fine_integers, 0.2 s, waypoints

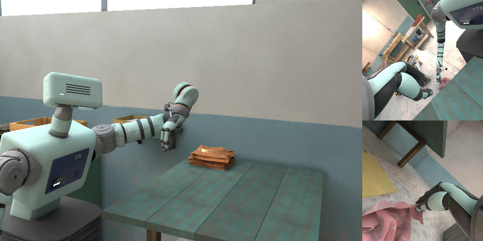R 538 -182 494, 43 20 -88, 79 38 48, 0, tips 12 35 106, 18 45 106, 3 41 107. L 478 127 1043, 0 0 -100, 7 100 0, 19, tips 13 -23 105, 18 -55 105, 3 -55 105. Base. Camera 944 -900 1324, -38 91 -16, 92 39 3
53775,-18244,49436,15036,23764,6048,0,1163,3485,10569,1800,4474,10615,302,4140,10686,47782,12662,104306,1140,31395,-23,1919,1275,-2322,10465,1768,-5516,10540,341,-5486,10487,0,0,0

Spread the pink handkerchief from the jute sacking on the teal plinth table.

53710,-18773,51944,15443,23925,5506,6,1383,4966,10135,1749,3797,10379,374,3621,10394,47772,12637,104308,1139,31401,-17,1888,1272,-2263,10425,1762,-5433,10521,344,-5448,10459,5,-13,1
